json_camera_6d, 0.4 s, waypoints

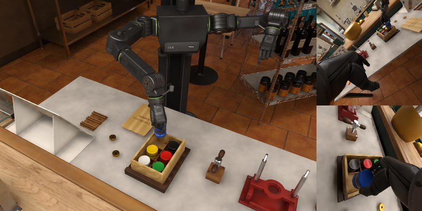R 9 89 1118, -6 63 78, 26 76 -60, 32, tips 13 8 105, 13 67 106, 6 38 53, -8 36 47, -18 35 43. L 476 -213 1218, -1 77 64, 44 -57 69, 35, tips 12 -7 105, 12 -72 106, 5 -37 62, -8 -34 55, -18 -33 50. Base. Camera 1712, 1 -77 -64
{"right": {"position": [0.009, 0.089, 1.118], "rotation": [0.963, -0.168, 0.210, 0.262, 0.760, -0.595], "gripper": 0.032, "thumb": [0.013, 0.008, 0.105], "index": [0.013, 0.067, 0.106], "middle": [0.006, 0.038, 0.053], "ring": [-0.008, 0.036, 0.047], "little": [-0.018, 0.035, 0.043]}, "left": {"position": [0.476, -0.213, 1.218], "rotation": [-0.896, -0.289, 0.336, 0.443, -0.567, 0.694], "gripper": 0.035, "thumb": [0.012, -0.007, 0.105], "index": [0.012, -0.072, 0.106], "middle": [0.005, -0.037, 0.062], "ring": [-0.008, -0.034, 0.055], "little": [-0.018, -0.033, 0.050]}, "base": [0.000, 0.000, 0.000]}

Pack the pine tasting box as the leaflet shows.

{"right": {"position": [0.009, 0.111, 1.137], "rotation": [0.963, -0.177, 0.203, 0.266, 0.744, -0.613], "gripper": 0.017, "thumb": [0.013, 0.020, 0.104], "index": [0.014, 0.054, 0.104], "middle": [0.006, 0.037, 0.054], "ring": [-0.009, 0.035, 0.048], "little": [-0.017, 0.034, 0.043]}, "left": {"position": [0.476, -0.213, 1.218], "rotation": [-0.896, -0.289, 0.336, 0.443, -0.567, 0.695], "gripper": 0.035, "thumb": [0.012, -0.006, 0.105], "index": [0.012, -0.072, 0.106], "middle": [0.005, -0.037, 0.062], "ring": [-0.008, -0.034, 0.055], "little": [-0.018, -0.033, 0.049]}, "base": [0.000, 0.000, 0.000]}
